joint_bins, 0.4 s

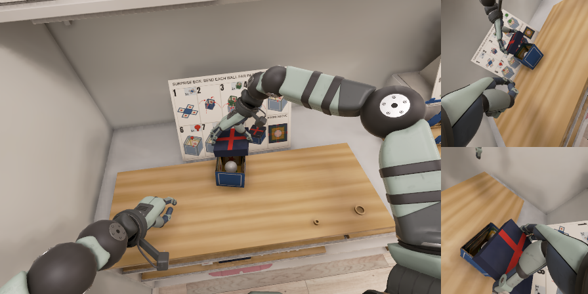R joints 122 26 47 69 38 -47 -78, 580 -162 164, -24 -3 -97, 57 80 -16, 81, tips 6 -13 101, 19 102 97, 3 101 97, -11 101 96. L joints 137 47 62 127 48 -5 -46, 441 116 192, 0 0 -100, -76 65 0, 0, tips 28 -66 79, 24 -92 102, 4 -33 53, -8 -32 49. Torso joints 687. Base. Camera 202 62 715, 55 -26 -79, -48 -87 -5

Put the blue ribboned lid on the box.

121 118 131 127 127 130 138 255 128 128 128 128 128 128 128 128 128 128 128 128 128 128 128 128 128 128 128 0 128 128 128 128 128 128 128 128 128 128 128 128 128 128 128 128
